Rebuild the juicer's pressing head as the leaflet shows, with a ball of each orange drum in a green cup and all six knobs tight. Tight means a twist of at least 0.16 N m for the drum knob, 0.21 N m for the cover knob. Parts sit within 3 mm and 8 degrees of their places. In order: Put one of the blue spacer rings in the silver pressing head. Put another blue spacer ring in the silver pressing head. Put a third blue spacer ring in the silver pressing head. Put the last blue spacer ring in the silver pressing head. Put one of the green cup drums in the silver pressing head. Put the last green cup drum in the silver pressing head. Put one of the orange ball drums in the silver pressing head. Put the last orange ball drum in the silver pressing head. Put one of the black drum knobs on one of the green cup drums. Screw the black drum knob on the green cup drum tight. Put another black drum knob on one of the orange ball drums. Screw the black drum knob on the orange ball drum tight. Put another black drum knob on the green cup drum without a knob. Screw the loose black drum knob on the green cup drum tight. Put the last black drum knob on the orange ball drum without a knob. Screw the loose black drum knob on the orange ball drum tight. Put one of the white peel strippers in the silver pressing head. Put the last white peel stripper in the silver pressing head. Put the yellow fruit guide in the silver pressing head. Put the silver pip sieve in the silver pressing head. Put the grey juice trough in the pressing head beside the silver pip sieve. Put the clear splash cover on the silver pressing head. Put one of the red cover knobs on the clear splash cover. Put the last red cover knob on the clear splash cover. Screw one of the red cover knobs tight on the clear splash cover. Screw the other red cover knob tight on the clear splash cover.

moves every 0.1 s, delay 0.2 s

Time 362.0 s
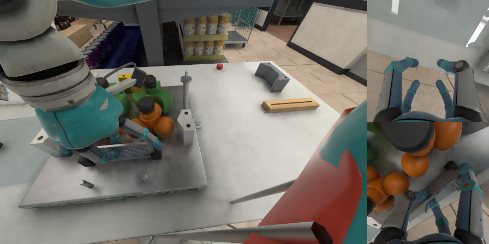C550 R468551277497600500511500401000t500492623i579500620m500505623r419500619e522491325 L387550243500600501534499594054t500533623i533500623m500466623r467500623e371478174 E465550

R501491500t500497499i501500499m500503499r502500501
R501483500t500499499i501500500m500502499r499500500
R504475501500501500500t500491500i506500497m500510500r494500496
R509469505500503500500t500496500i510500493m500506500r491500494
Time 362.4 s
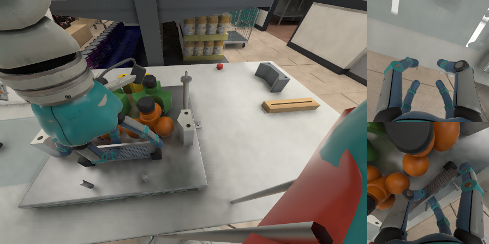C550 R468548277497600500511500401005t500489623i580500620m500508623r419500619e522490325 L387550243500600501534499594054t500533623i533500623m500466623r467500623e371478174 E465550

R521466513500505500500t500489500i510500493m500513500r491500494
R534468521500507499500t500498500i510500492m500505500r491500493
R543471527500508499500t500491500i507500495m500512500r493500495
R547474530500508499500t500497500i505500496m500505500
